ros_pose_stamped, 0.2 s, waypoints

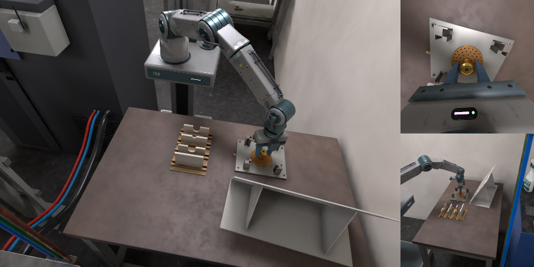R 526 472 871, -1 -1 -100, -32 95 0, 39. Base. Camera 1125 285 1624, -65 -7 -76, -17 98 5
pose: {position: {x: 0.5262, y: 0.4717, z: 0.8707}, orientation: {x: 0.164, y: -0.986, z: 0.003, w: 0.004}}
gripper: {position: 0.0389}
base: {forward: 0.0000, left: 0.0000, turn_left: 0.000}

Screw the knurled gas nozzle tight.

pose: {position: {x: 0.5258, y: 0.4705, z: 0.8705}, orientation: {x: 0.382, y: -0.924, z: 0.000, w: 0.005}}
